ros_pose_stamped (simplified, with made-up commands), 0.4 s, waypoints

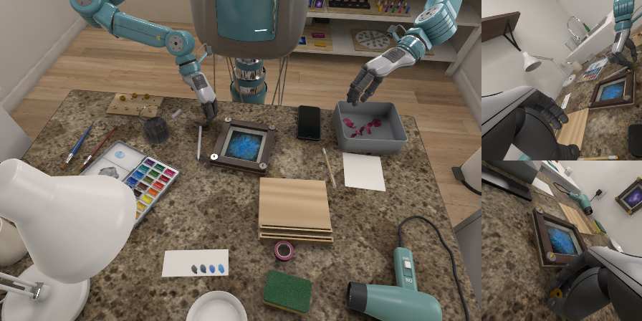R 422 -88 33, 0 0 -100, 79 62 0, 11, tips 15 32 124, 24 57 125, 7 59 125. L 473 325 186, 22 -26 -94, -61 71 -34, 36, tips 14 -21 124, 21 -72 126, 4 -72 125. Base. Camera 1071 98 672, -60 -8 -80, -12 99 0
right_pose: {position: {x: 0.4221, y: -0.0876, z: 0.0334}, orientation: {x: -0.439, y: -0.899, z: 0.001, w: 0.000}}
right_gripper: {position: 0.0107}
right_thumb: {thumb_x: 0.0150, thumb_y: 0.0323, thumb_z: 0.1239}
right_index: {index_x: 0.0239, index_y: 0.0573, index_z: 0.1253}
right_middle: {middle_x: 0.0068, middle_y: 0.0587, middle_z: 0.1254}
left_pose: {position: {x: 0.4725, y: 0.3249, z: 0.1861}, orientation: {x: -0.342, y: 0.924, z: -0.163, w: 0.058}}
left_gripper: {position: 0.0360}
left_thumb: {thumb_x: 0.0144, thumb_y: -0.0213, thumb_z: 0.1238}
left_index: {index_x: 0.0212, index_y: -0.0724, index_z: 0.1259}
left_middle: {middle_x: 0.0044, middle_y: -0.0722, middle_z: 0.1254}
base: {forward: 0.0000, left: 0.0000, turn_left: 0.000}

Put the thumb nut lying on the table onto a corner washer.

right_pose: {position: {x: 0.4706, y: -0.0435, z: 0.0872}, orientation: {x: -0.393, y: -0.919, z: 0.000, w: -0.002}}
right_gripper: {position: 0.0000}
right_thumb: {thumb_x: 0.0160, thumb_y: 0.0390, thumb_z: 0.1221}
right_index: {index_x: 0.0232, index_y: 0.0541, index_z: 0.1242}
right_middle: {middle_x: 0.0063, middle_y: 0.0545, middle_z: 0.1231}
left_pose: {position: {x: 0.4725, y: 0.3250, z: 0.1858}, orientation: {x: -0.342, y: 0.924, z: -0.163, w: 0.058}}
left_gripper: {position: 0.0361}
left_thumb: {thumb_x: 0.0145, thumb_y: -0.0211, thumb_z: 0.1238}
left_middle: {middle_x: 0.0044, middle_y: -0.0719, middle_z: 0.1254}
base: {forward: 0.0001, left: -0.0002, turn_left: 0.000}
